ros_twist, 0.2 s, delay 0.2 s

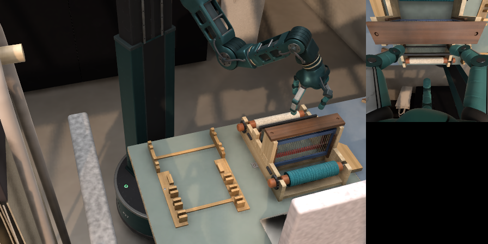R 581 107 264, -4 0 -100, -81 -58 3, 96, tips 0 -56 153, 49 28 152, -49 28 153. Base. Camera 1128 -937 1238, -53 49 -70, 67 75 2

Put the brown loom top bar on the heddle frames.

finished: true
